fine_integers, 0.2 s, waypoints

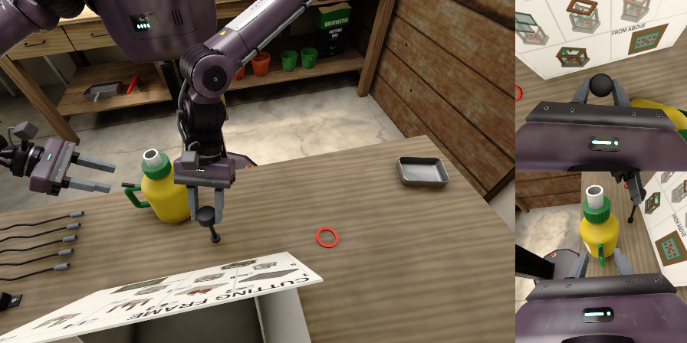R 459 -164 934, 1 79 -61, 100 -1 0, 48. L 583 44 900, 49 -17 -86, -34 -94 0, 40. Base. Camera 891 125 1375, -64 7 -76, 18 98 -6
45915,-16441,93404,-16859,-16686,-8292,4776,58274,4360,89981,28980,-5021,8073,4013,0,0,0

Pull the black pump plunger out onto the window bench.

45895,-16363,93433,-16841,-16687,-8297,4776,58325,4283,88747,28961,-5013,8095,3035,-75,-8,-1
